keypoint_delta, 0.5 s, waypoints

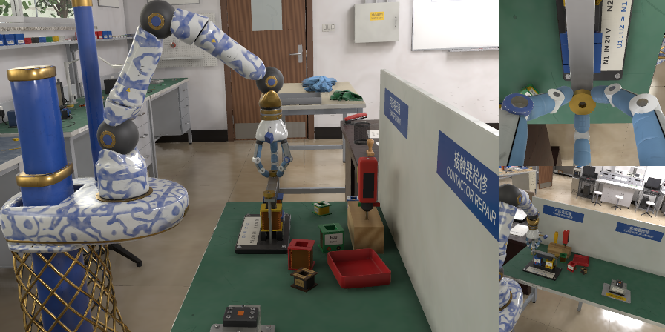R 50 391 1393, 1 100 0, -80 1 60, 24, tips 0 -20 146, 18 10 146, -17 10 146. Base. Camera 545, -1 26 97, 100 4 0

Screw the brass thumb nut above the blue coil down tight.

R500499500462501498536501502t500512494i484492492m516490491 B500500500
